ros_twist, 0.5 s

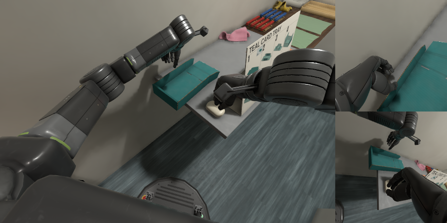R 387 -74 992, 1 0 -100, 91 42 0, 3, tips 15 38 124, 21 57 125, 4 57 125, -13 52 122, -27 54 110. L 660 138 915, 0 0 -100, -82 -57 0, 30, tips 15 -24 124, 21 -70 125, 4 -70 125, -13 -70 122, -27 -72 109. Base. Head 14 52. Camera 99 18 1335, 54 15 -83, 24 -97 -2

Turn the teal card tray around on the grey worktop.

right_twist: {linear: {x: 0.000, y: -0.002, z: 0.001}, angular: {x: 0.01, y: 0.00, z: -0.01}}
right_gripper: {position: 0.000}
right_thumb: {thumb_x: 0.004, thumb_y: 0.040, thumb_z: -0.015}
right_index: {index_x: -0.001, index_y: -0.026, index_z: -0.009}
right_middle: {middle_x: 0.000, middle_y: -0.013, middle_z: -0.004}
right_ring: {ring_x: 0.000, ring_y: 0.000, ring_z: 0.000}
right_little: {little_x: 0.000, little_y: 0.000, little_z: 0.000}
left_twist: {linear: {x: 0.050, y: -0.029, z: -0.021}, angular: {x: 0.01, y: 0.00, z: 0.20}}
left_gripper: {position: 0.030}
left_thumb: {thumb_x: 0.000, thumb_y: 0.000, thumb_z: 0.000}
left_index: {index_x: 0.000, index_y: 0.000, index_z: 0.000}
left_middle: {middle_x: 0.000, middle_y: 0.000, middle_z: 0.000}
left_ring: {ring_x: 0.000, ring_y: 0.000, ring_z: 0.000}
left_little: {little_x: 0.000, little_y: 0.000, little_z: 0.000}
cmd_vel: {linear: {x: 0.000, y: 0.000}, angular: {z: 0.000}}
head: {pan: 0.00, tilt: 0.00}
